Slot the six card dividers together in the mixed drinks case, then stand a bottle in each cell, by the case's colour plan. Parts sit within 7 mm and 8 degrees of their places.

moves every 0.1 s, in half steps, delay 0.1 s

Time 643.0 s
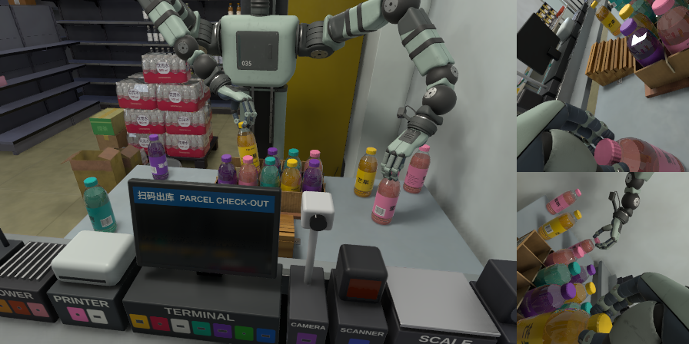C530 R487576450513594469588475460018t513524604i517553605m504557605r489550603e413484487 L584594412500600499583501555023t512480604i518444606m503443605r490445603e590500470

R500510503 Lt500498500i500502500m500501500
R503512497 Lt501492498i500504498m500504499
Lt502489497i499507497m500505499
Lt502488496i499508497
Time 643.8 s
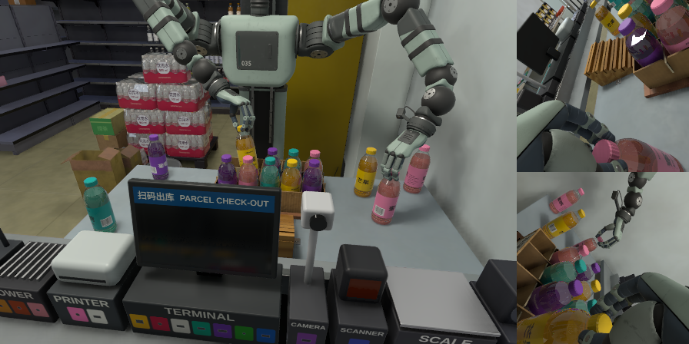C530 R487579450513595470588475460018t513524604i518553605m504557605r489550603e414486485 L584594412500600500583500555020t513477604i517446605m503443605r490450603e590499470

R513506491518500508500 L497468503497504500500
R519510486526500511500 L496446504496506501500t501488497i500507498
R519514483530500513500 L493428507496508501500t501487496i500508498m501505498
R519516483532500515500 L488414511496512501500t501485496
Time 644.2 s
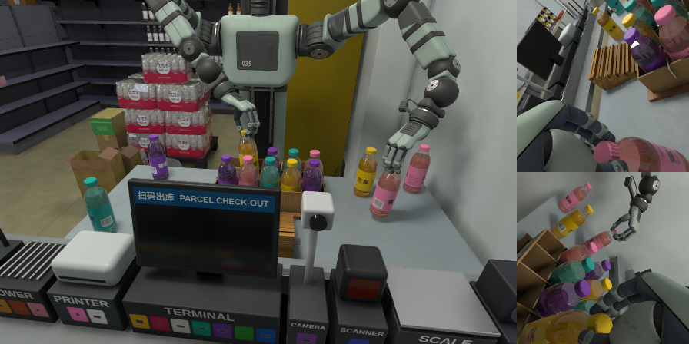C530 R491582447505599487590490457018t513524604i518553605m504557605r489550603e424483482 L584586412499600498585502552020t513477604i518446605m503443606r490450603e590494473

R515524487526500511500 L481408517493516501500i500509497
R510536494515502505500 L475410523491520502500t501484496i499511497m500508498r500502500
R503540500505500503500 L467416529491522502500
R499534501501500501500 L460420536490522504500t502484495
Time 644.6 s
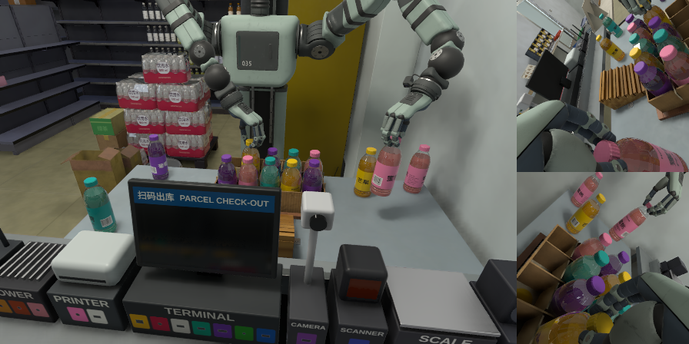C530 R493590445499600501590501456018t513524604i518553605m504557605r489550603e431487477 L579568416497600493592505540019t512477604i518447606m503444606r490452603e587483480

R498524504t500508498i500496499m500496499 L454428541490522504500
R498512504t501500500i500501500m500499500 L446436548491522502500
Rt500499500m500501500r500501500 L442446552491522502500
Ri500501500 L437454556493520504500
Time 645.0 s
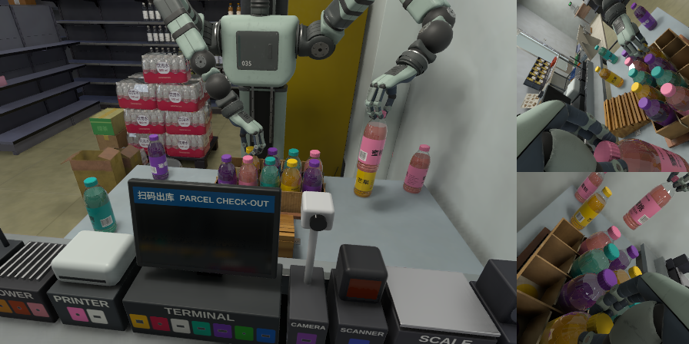C530 R493594445499600501590501456021t513522605i518554606m504558605r489550603e432490475 L569555425494599487597509524019t513477604i517447606m503444606r490452603e581472488

Rt500500499i500501500m500501500r500502500 L434462556493520504500
Ri500502500m500502500r500502500 L433468557493518504500
R499488501t500496500i500505500m500505500r500506500 L431472561491518502500
R499468501t500492500i500509500m500507500r500509500 L430476563493518501500
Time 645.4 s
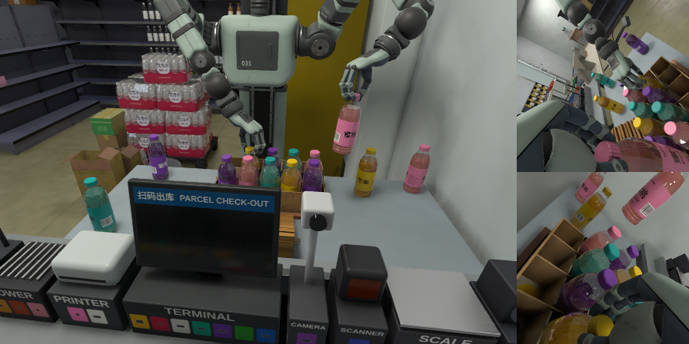C530 R493594445499600501590501456023t512521604i518555606m504559605r489552603e432490475 L557550435490598483598512512019t513477604i517447606m503444606r490452603e576465493

R492446494500502500500m500505500r500512500 L429480561494518502500
R480432480500504500500t500496500m500502500e476466530 L430484560493518504500e447480515
R464442460500508500500m500499500 L434490559491518502500e428486500
R446472436500512500500r500501499 L437500553491518502500e435490496
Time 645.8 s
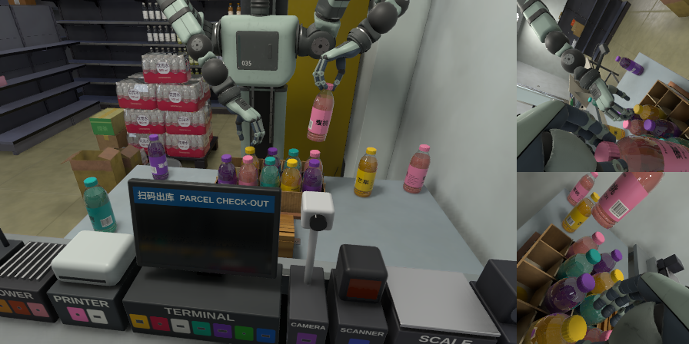C530 R491582441499600501589501454037t512514604i518563606m504565605r489564603e429484480 L542547447486597479599514498019t513477604i517447606m503444606r490452603e565459499

R435498421500516500500 L446516545493520504500e462500491
R433504415500516500500 L457530539493520504500e481508479
R434504417500516500500 L471544528493518504500t500484495m500508496e492516464
R432502418497516500500 L482558522493518501500e502526448
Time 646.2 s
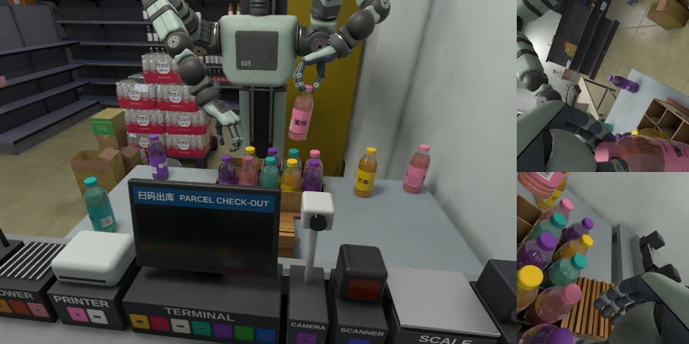C530 R475581422499600501583501444037t512514604i518564606m504564605r489564602e423488479 L531553456480595476597516482019t513477604i517447606m503444606r490452603e555459495

R432504418497516500500 L491564514494516502500e509536438
R432504418500516500500 L495560507494514502500e515542439
R435504421500516500500 L500548503494510502500
R435502418499516501500 L501532504496508501500
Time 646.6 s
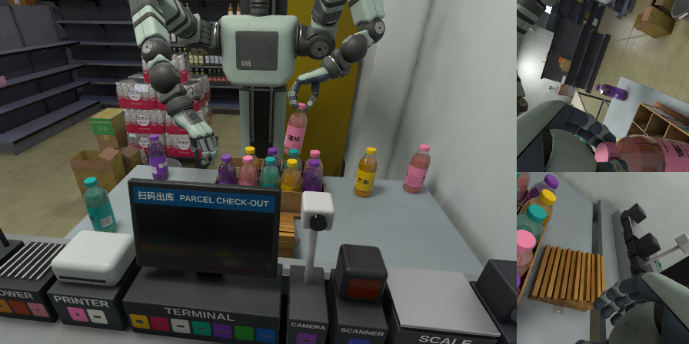C530 R461583404500600501575501434037t512514604i518564606m504564605r489564602e420496475 L529567457476594474595516472019t513477604i517447606m503444606r490452603e557467483

R444502432499514501500 L501514504
R456502451500512500500
R471500470 L498496504
hold
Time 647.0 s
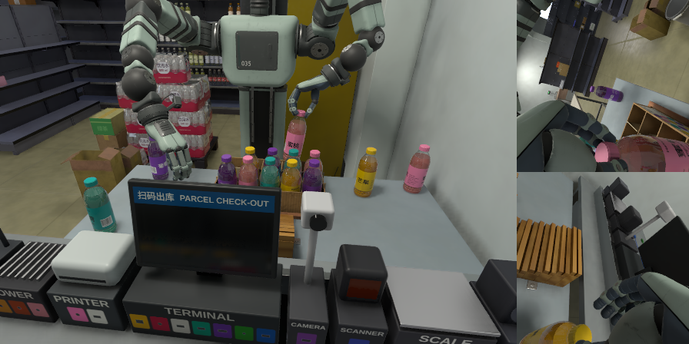C530 R452583393500600502570501429037t512514604i518564606m504564605r489564602e421503472 L529569457476594474594516470019t513477604i517447606m503444606r490452603e557468481

R499498499
hold
hold
R500512503497502500500 L500508500
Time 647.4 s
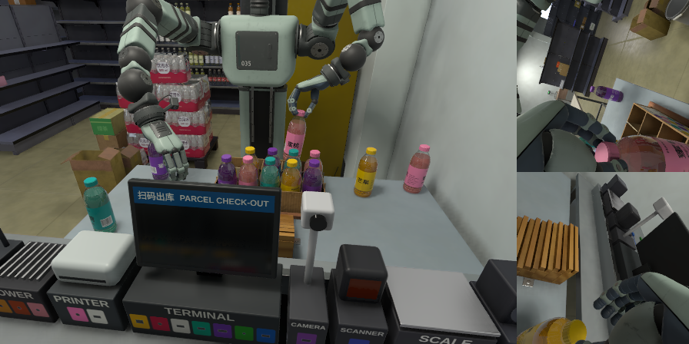C530 R451583392499600501570501429037t512514604i518564606m504564605r489564602e421504472 L529569457476594474594516470019t513477604i517447606m503444606r490452603e557468481

R500526503 L500520497
R501542501 L500522497
R501546501t500502500i500498500m500498500r500499500 L501514499
R500538503t500505500i500494500m500495500r500496500 L505508506
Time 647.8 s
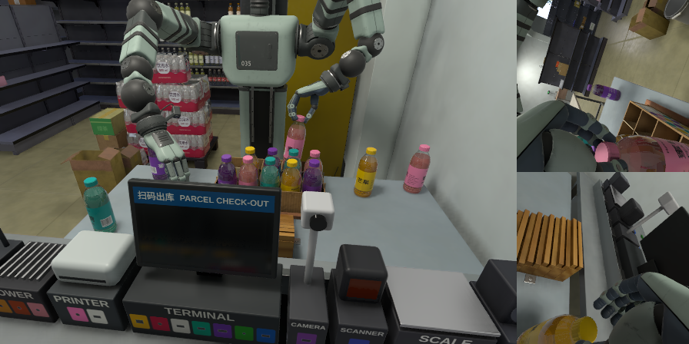C530 R452591392500600500569501428036t512515604i518563606m504563605r489564602e422508470 L529574456476594474594516470019t513477604i517447606m503444606r490452603e558472477

R500524503 L511502512
R501510504t500504500i500494500m500495500r500496500 L513500515499500501500t499484495
Rt500504500i500494500m500495500r500496500 L512502513
Ri500494500m500495500r500496500 L505506506
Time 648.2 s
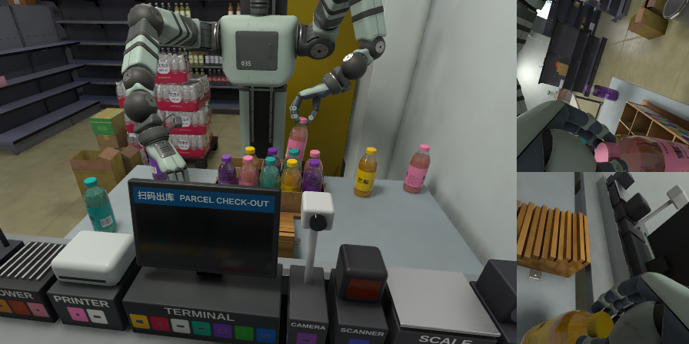C530 R452595392500600500569500428025t512520604i518556606m504558605r489559602e422511469 L531576458475593474594517470019t512477604i517447606m503444606r490452603e560473477

Rt500504500i500494500m499500500r500496500 L499510501
Rt500499500i500494499m500501499r500496500 L494506500
Rt501503499i499497499m500497499r500494500
Rt501510498i499494498m500495499r500493500 L500496503
